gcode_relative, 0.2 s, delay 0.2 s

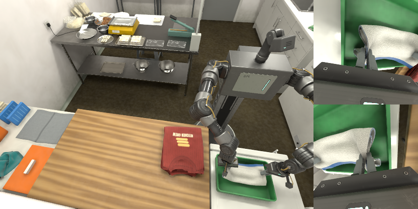R 603 -99 57, 0 29 -96, 0 -96 -29, 8. L 602 118 57, 0 -29 -96, 0 -96 29, 6. Base. Camera 988 -455 1143, -59 -14 -79, -19 98 -3

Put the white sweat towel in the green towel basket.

T1 G91 G1 X1.5 Y0.3 Z-4.3 A0.2 B0.0 C0.2 S5.5
T2 G91 G1 X1.6 Y0.4 Z-4.6 A0.0 B0.0 C0.0 S5.0
